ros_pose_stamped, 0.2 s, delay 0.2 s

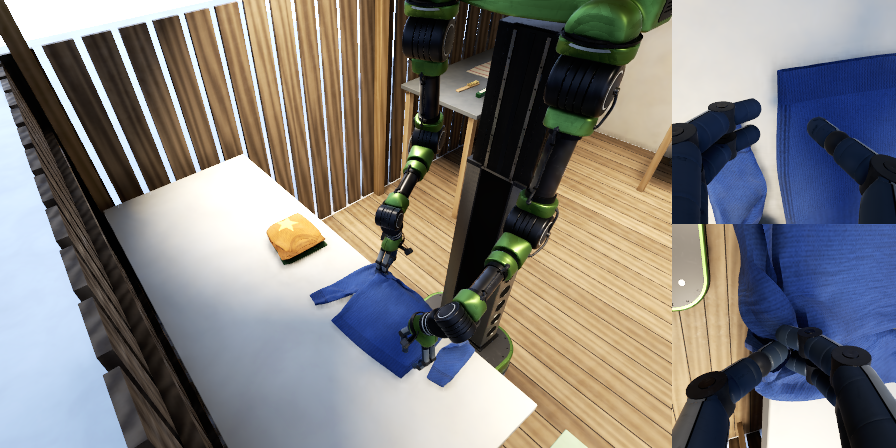R 306 -132 25, 37 7 -93, 91 17 37, 0, tips 0 -5 145, 12 2 148, -12 6 147. L 500 193 77, 19 -6 -98, -5 -100 5, 36, tips 0 27 146, 12 -26 146, -12 -26 147. Base. Camera 1004 590 1134, -43 -62 -66, -79 61 -5
right_pose: {position: {x: 0.3064, y: -0.1318, z: 0.0249}, orientation: {x: 0.629, y: 0.754, z: 0.148, w: 0.120}}
right_gripper: {position: 0.0000}
right_thumb: {thumb_x: 0.0000, thumb_y: -0.0046, thumb_z: 0.1446}
right_index: {index_x: 0.0115, index_y: 0.0025, index_z: 0.1477}
right_middle: {middle_x: -0.0115, middle_y: 0.0064, middle_z: 0.1473}
left_pose: {position: {x: 0.5003, y: 0.1934, z: 0.0768}, orientation: {x: 0.995, y: -0.021, z: 0.096, w: 0.027}}
left_gripper: {position: 0.0361}
left_thumb: {thumb_x: 0.0000, thumb_y: 0.0272, thumb_z: 0.1455}
left_index: {index_x: 0.0115, index_y: -0.0259, index_z: 0.1464}
left_middle: {middle_x: -0.0115, middle_y: -0.0261, middle_z: 0.1467}
base: {forward: 0.0000, left: 0.0000, turn_left: 0.000}

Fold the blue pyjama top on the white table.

right_pose: {position: {x: 0.3062, y: -0.1319, z: 0.0248}, orientation: {x: 0.629, y: 0.754, z: 0.148, w: 0.121}}
right_thumb: {thumb_x: 0.0000, thumb_y: 0.0186, thumb_z: 0.1305}
right_index: {index_x: 0.0115, index_y: -0.0181, index_z: 0.1359}
right_middle: {middle_x: -0.0115, middle_y: -0.0148, middle_z: 0.1359}
left_pose: {position: {x: 0.5189, y: 0.1871, z: 0.0658}, orientation: {x: 0.995, y: 0.025, z: 0.090, w: 0.041}}
left_gripper: {position: 0.0368}
left_thumb: {thumb_x: 0.0000, thumb_y: 0.0275, thumb_z: 0.1457}
left_index: {index_x: 0.0115, index_y: -0.0264, index_z: 0.1470}
left_middle: {middle_x: -0.0115, middle_y: -0.0269, middle_z: 0.1473}
base: {forward: 0.0001, left: 0.0000, turn_left: 0.000}
